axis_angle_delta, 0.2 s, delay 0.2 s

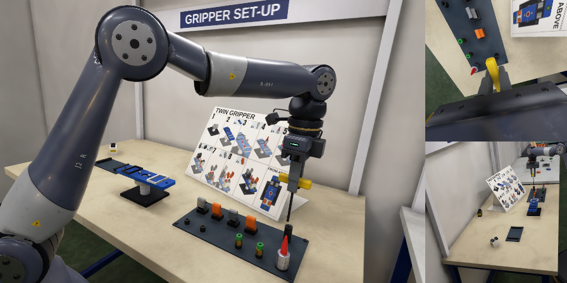R 470 -325 152, 0 2 -100, 100 -4 0, 15. Base. Camera -42 -423 373, 82 51 -26, 54 -84 5

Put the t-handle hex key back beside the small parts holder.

position: 0.1 -0.3 -0.1; rotation: -0.13 -0.03 0.99 1.7; gripper: 0.0
